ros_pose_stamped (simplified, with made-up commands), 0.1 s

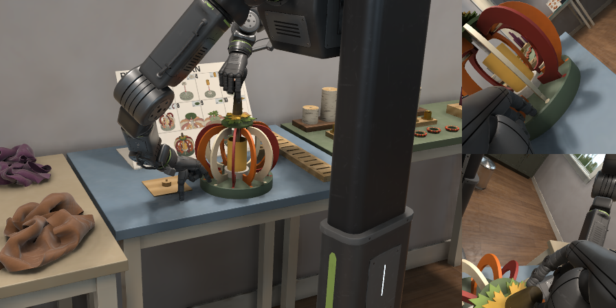R 352 -18 1050, -1 0 -100, -50 87 0, 5, tips 3 26 105, 20 50 105, 6 37 60, -8 35 53, -18 33 48. L 357 121 824, 0 -28 -96, 2 96 -28, 57, tips 13 8 104, 13 -86 105, 5 -36 62, -8 -33 56, -18 -33 50. Base. Camera -823 1020 1472, 71 -61 -35, -65 -76 1
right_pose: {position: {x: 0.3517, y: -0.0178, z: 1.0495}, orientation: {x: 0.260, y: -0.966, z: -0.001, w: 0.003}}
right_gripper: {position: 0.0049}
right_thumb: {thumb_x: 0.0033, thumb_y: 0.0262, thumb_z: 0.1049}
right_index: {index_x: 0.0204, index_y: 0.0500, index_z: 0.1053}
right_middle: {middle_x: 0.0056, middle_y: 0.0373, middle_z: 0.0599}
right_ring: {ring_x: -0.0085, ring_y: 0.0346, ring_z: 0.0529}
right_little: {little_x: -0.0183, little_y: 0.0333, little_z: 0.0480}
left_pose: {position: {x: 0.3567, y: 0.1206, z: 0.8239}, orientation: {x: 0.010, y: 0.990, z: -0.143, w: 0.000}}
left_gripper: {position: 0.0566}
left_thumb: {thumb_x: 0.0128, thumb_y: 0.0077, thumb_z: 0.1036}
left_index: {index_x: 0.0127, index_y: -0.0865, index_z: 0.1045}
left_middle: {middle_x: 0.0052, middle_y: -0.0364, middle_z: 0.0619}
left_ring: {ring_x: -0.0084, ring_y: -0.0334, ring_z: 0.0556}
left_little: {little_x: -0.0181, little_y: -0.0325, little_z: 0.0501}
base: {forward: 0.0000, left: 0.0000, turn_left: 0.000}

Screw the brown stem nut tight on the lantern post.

right_pose: {position: {x: 0.3525, y: -0.0177, z: 1.0491}, orientation: {x: 0.259, y: -0.966, z: -0.001, w: 0.003}}
right_gripper: {position: 0.0005}
right_thumb: {thumb_x: 0.0143, thumb_y: 0.0332, thumb_z: 0.1029}
right_index: {index_x: 0.0154, index_y: 0.0450, index_z: 0.1033}
right_middle: {middle_x: 0.0056, middle_y: 0.0373, middle_z: 0.0597}
right_ring: {ring_x: -0.0085, ring_y: 0.0345, ring_z: 0.0526}
right_little: {little_x: -0.0175, little_y: 0.0334, little_z: 0.0473}
left_pose: {position: {x: 0.3560, y: 0.1217, z: 0.8163}, orientation: {x: 0.009, y: 0.992, z: -0.130, w: -0.001}}
left_gripper: {position: 0.0413}
left_thumb: {thumb_x: 0.0128, thumb_y: 0.0047, thumb_z: 0.1036}
left_index: {index_x: 0.0132, index_y: -0.0715, index_z: 0.1075}
left_middle: {middle_x: 0.0052, middle_y: -0.0370, middle_z: 0.0615}
left_ring: {ring_x: -0.0084, ring_y: -0.0334, ring_z: 0.0557}
left_little: {little_x: -0.0179, little_y: -0.0326, little_z: 0.0501}
